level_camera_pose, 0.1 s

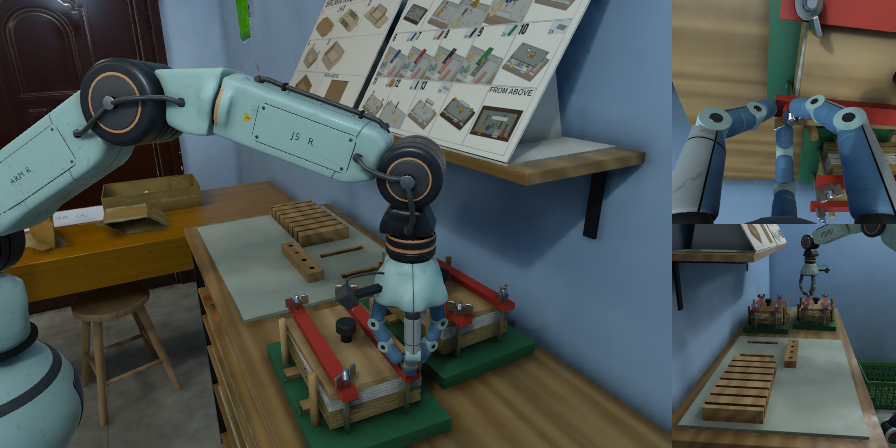R 81 387 528, 0 100 0, 6 0 100, 18, tips 0 -17 147, 15 6 146, -15 10 147. Base. Camera 513, -1 35 94, 100 4 0
R520597382500600500506500600018t500500500i500500500m500500500 B500500500

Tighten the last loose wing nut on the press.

R520597382499600499540501592018i500503501m501499500
